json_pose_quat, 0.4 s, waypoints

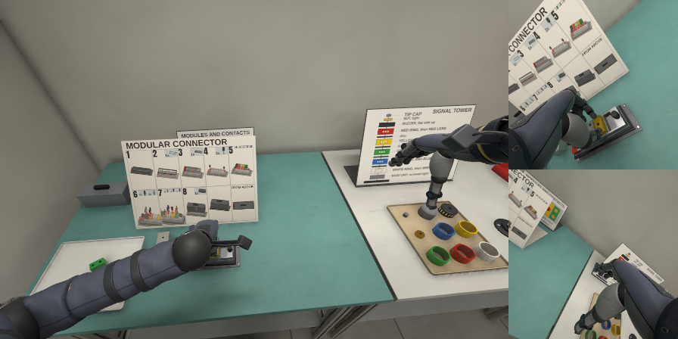R 407 -365 337, 0 0 -100, 100 0 0, 96, tips 15 -12 123, 21 106 124, 4 106 125, -13 107 122, -28 104 102. L 448 75 68, 1 0 -100, -100 0 -1, 9, tips 14 -29 124, 15 -63 125, 6 -44 71, -10 -40 63, -22 -39 57. Base. Head -6 43. Camera 131 -9 655, 73 -7 -68, -10 -99 0
{"right": {"position": [0.407, -0.365, 0.337], "rotation": [0.001, 0.707, 0.707, 0.001], "gripper": 0.096, "thumb": [0.015, -0.012, 0.123], "index": [0.021, 0.106, 0.124], "middle": [0.004, 0.106, 0.125], "ring": [-0.013, 0.107, 0.122], "little": [-0.028, 0.104, 0.102]}, "left": {"position": [0.448, 0.075, 0.068], "rotation": [0.004, -0.708, 0.706, -0.006], "gripper": 0.009, "thumb": [0.014, -0.029, 0.124], "index": [0.015, -0.063, 0.125], "middle": [0.006, -0.044, 0.071], "ring": [-0.010, -0.040, 0.063], "little": [-0.022, -0.039, 0.057]}, "base": [0.000, 0.000, 0.000], "head": [-0.102, 0.748]}

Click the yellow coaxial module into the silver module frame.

{"right": {"position": [0.408, -0.364, 0.337], "rotation": [0.000, 0.707, 0.707, 0.001]}, "left": {"position": [0.447, 0.076, 0.056], "rotation": [0.005, -0.708, 0.706, -0.006], "gripper": 0.000, "thumb": [0.016, -0.045, 0.120], "index": [0.017, -0.047, 0.120], "middle": [0.006, -0.044, 0.069], "ring": [-0.010, -0.041, 0.062], "little": [-0.021, -0.040, 0.055]}}
